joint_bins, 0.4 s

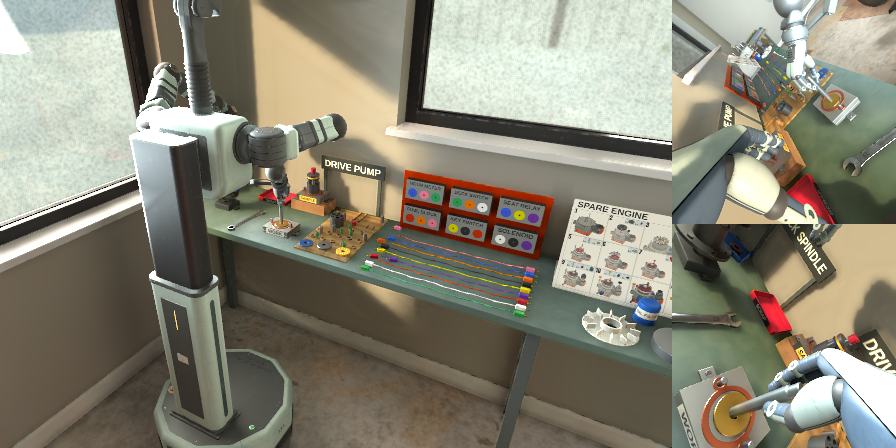R joints 92 15 61 121 58 51 -10, 405 -20 902, 3 1 -100, 94 33 3, 7, tips 12 29 104, 20 49 105, 6 47 105, -8 36 47. L joints 123 36 24 89 4 -44 -102, 519 207 1013, 0 0 -100, -7 100 0, 81, tips 13 10 103, 18 -89 104, 3 -89 105, -11 -90 102. Torso joints 818. Base. Camera -927 -934 1638, 79 40 -46, 46 -89 2

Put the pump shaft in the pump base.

126 128 127 127 125 130 126 0 128 128 128 128 128 128 128 128 128 128 128 128 128 128 128 128 128 128 128 255 128 128 128 128 128 128 128 128 128 128 128 128 128 128 128 128
